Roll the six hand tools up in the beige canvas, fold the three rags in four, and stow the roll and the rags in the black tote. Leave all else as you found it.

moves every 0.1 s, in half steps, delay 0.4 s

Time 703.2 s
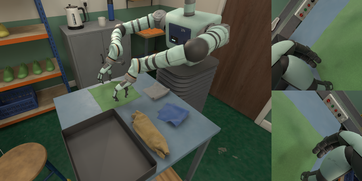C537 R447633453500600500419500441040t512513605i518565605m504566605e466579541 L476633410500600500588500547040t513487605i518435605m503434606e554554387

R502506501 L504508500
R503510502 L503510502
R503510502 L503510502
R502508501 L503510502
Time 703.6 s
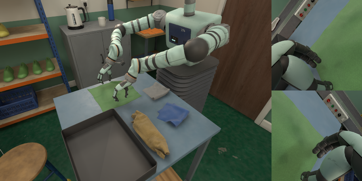C537 R447633453500600500419500441040t512513605i518565605m504566605e467580541 L476633410500600500588500547040t513487605i518435605m503434606e554555387

R502508501 L503510502
R502510501 L502510501
R502510501 L503510499
R503508502 L504508500
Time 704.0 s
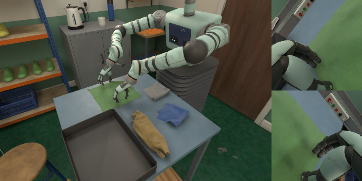C537 R447636453500600500419500441040t512513605i518565605m504566605e467581541 L476636410500600500588500547040t513487605i518435605m503434606e554556387

R504506500 L503506502
R503502499 L502504501
R502502501 L502502501
Rt501499500m500500501
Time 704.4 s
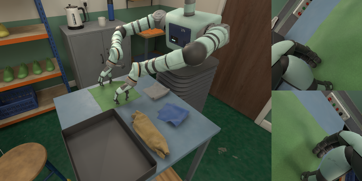C537 R447639453500600500419500441040t512513605i518565605m504566605e467583541 L476639410500600500588500547040t513487605i518435605m503434606e554558387

hold
Rt501502500i500498500m500498500 Lt500497500i500503500m500503500
Rt501505500i500495500m500495500 Lt500495500i500505500m500505500
Li500505500
Ri500496500m500496500 Lt500495500i500505500m500505500
Rt500504500i500496500m500496500 Lt500495500i500505500m500505500
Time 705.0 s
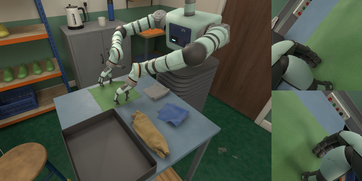C537 R447639453500600500419500441040t512513604i518565605m504566605e468583541 L476639410500600500588501547040t512487605i518435605m503434605e553559387

Rt500504500i500496500m500496500 Lt501495500i500505500m500505500
Rt500505500i500496500m500496500 Lt501495500i500505500m500505500
Ri500496500m500496500 Lt501494500i500506500m500505500
Rt501505500i500496500m500496500 Lt500494500i500506500m500505500
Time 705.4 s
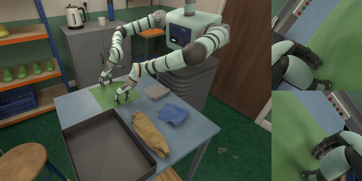C537 R448639453500600500419500441032t512516604i518560605m504561605e468583541 L476639410500600500588500547031t512484605i518441605m503440605e553559387

Rt501505500i500496500m500496500 Lt500493500i500506500m500505500
Rt501506500i500496500m500496500 Lt500493500i500506500m500505500
Rt500506499i500496500m500496500 Lt500493500i500506500m500505500
Rt500506499i500496500m500496500 Lt500492499i500507499m500505500
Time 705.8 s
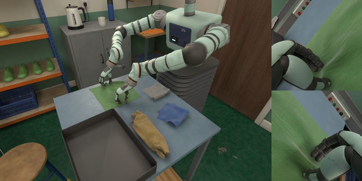C537 R448639453500600500419500441025t512518605i518555605m504556605e468583540 L476639410500600500588500547021t513480605i518447606m503446605e553559387

Rt500506500i500496500m500496500 Lt501492499i500507499m500505500
Ri500496500m500496500 Lt501492499i500506499m500505500
Rt500504500i500496500m500496500 Li500505499m500505500
Rt500506500i500495500m500496500 Lt500494500m500505500
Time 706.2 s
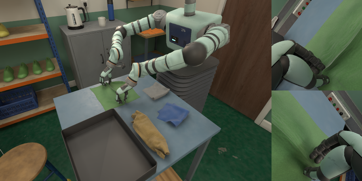C537 R448639453500600500419500441016t512523604i518551605m504551605e468583540 L476639410500600500588500547010t512475605i518454606m503452605e553559387

Rt500506500i500495500m500496500 Lt500497499i499502499
Rt500506500i500495499m500495500 Lt501486495i498509496m501505497
Rt500507499i500494498m500495500 Lt503476490i497516493m501508496
Rt501503499m500495500 Lt504468485i497519489m501510494
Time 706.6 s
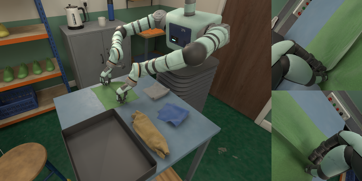C537 R448639453500600500419500441007t512527605i518546605m504546605e468583541 L476639410500600500588500547000t513470605i518459605m503457606e553559387

Rt501509498m500498499 Li497519490
Rt502519493i499490496m500495496
Rt503529488i498484493m500492495
Rt504530485i497483491m500491494
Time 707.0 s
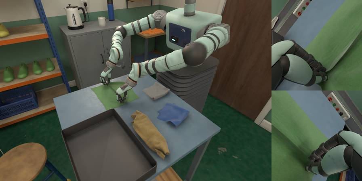C537 R448639453500600500419500441000t512530605i518542605m504542606e468583541 L476639410500600500588500547000t512470605i518460605m503459605e553559387

Ri497482491m501492495
Rt504530486m502493496
hold
hold
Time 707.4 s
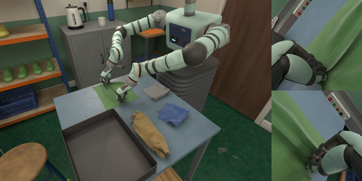C537 R448639453500600500419500441000t513531605i518542605m502540605e468583541 L476639410500600500588500547000t513470605i519460605m506459605e553559387

hold
Ri498481490m502492496
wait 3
Rt503530485
hold
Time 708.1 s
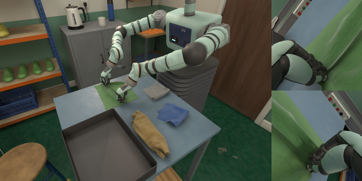C537 R448639453500600500419500441000t513532605i518542605m503540605e468583541 L476639410500600500588500547000t513470605i519460605m506459605e553559387

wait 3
L502502501
R502502501
L502500501
hold
R502500501
hold
hold
R502492501 L502490501
R500482500 L501480498
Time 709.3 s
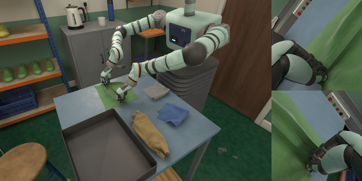C537 R448639453500600500419500441000t514532605i518542605m506541605e468583541 L476639410500600500588500547000t513470605i519460605m506459605e553559387

R500472500 L501472498
R500466500 L500466500e498476503
R497464501 L497464501
R496464500499500502500 L494462499
R491460499 L490460496499500502500
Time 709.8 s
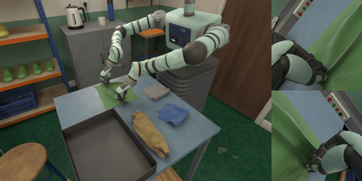C537 R447637452500600500419500441000t514532605i518542605m506541605e467582541 L476637410500600500588500547000t513470605i519460605m506459605e554558387

R488456497498500503500 L487456494498500503500
R488454497e495474497 L485454493496500502500
R488454497498500503500e495474497 L485454493498500503500
R486454496498500503500 L485454493498500503500
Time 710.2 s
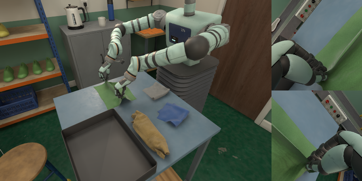C537 R446630452499600500419499441000t514532605i518542605m506541605e466579541 L475629410499600500588501547000t513469605i519460605m506459605e554553387

R486454496498500503500 L484454495498500503500
R487454499498500503500 L484454495498500503500
R487454499498500503500 L484454495497500505500
R488456497498500503500 L487456494
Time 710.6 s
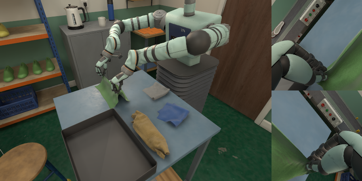C537 R443620451497600498419496441000t514532605i518542605m506541605e465573541 L471620408497600498588503547000t513469605i519460605m506459605e554548388

R488458497498500503500 L489460495498500503500
R492468497498500503500 L490468496
R496478500 L495478497
R497486501 L498488499
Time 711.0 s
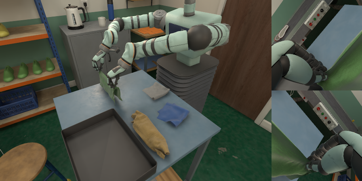C537 R439610450494600497419494441000t514532605i518542605m506541605e465569541 L467610407494600496588507547000t513469605i519460605m506459605e554544389

hold
hold
hold
hold
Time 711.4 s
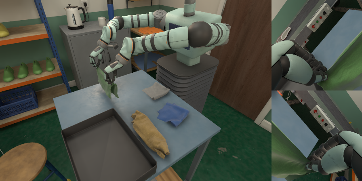C537 R437605450493600495419492441000t514532605i518542605m506541605e464566540 L464604406493600496588508547000t513469605i519460605m506459605e554541389

hold
hold
hold
hold
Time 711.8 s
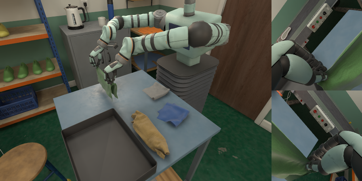C537 R437604450493600496419492441000t514532605i518542605m506541605e464565540 L464604406493600496588508546000t513469605i519460605m506459605e554541389

hold
hold
hold
hold
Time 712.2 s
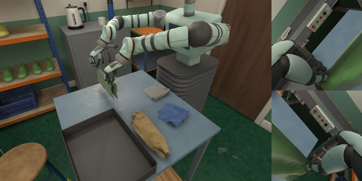C537 R437605450493600496419492441000t514532605i518542605m506541605e464565540 L464604406493600496588508547000t513469605i519460605m506459605e554541389

hold
hold
hold
R520490513 L521490511
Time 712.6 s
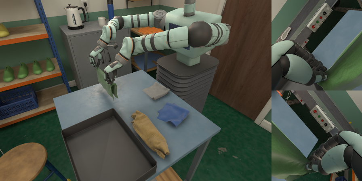C537 R437605450493600496419492441000t514532605i518542605m506541605e464565540 L464604406493600496588508547000t513469605i519460605m506459605e554541389

R529486518 L530486516e512484496
R490486494 L491486492e489496510
R452490471 L452492471
R490500494 L491500492
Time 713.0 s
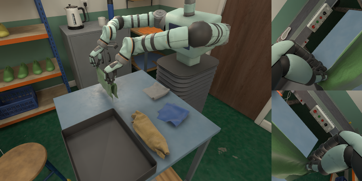C537 R438604450493600496419492441000t514532605i518542605m506541605e464565540 L465604406493600496588508547000t513469605i519460605m506459605e554541389

R541504525 L542504524
R520498513 L520498510
R474498484 L473498483
R476506485 L478506486
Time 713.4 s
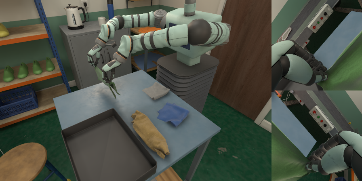C537 R435603448493600496419492441000t514532605i518542605m506541605e465565539 L462602405493600496588508547000t513469605i519460605m506459605e553540391

R505508503 L506510501
R515502509 L515502507499500502500
L510494506
hold
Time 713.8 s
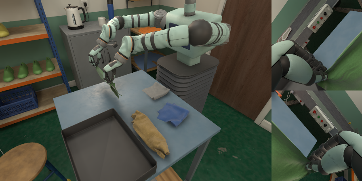C537 R436603449493600495419491441000t514532605i518542605m506541605e464565539 L463603405493600496588508547000t513469605i519460605m506459605e554540390

hold
hold
hold
hold
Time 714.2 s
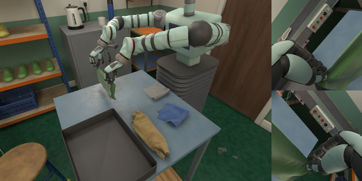C537 R437604450493600495419491441000t514532605i518542605m506541605e464566540 L465604406492600495588509546000t513469605i519460605m506459605e555541389

hold
hold
hold
hold
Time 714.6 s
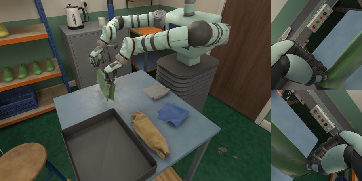C537 R437605449493600496419492441000t514532605i518542605m506541605e464566540 L464604406493600495588509546000t513469605i519460605m506459605e554541390

hold
hold
hold
hold
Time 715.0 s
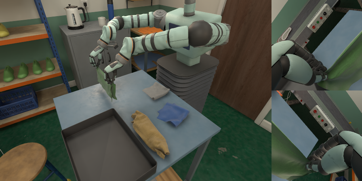C537 R437605450493600496419491441000t514532605i518542605m506541605e464566540 L464604406492600495588509546000t513469605i519460605m506459605e554541390

hold
hold
hold
hold
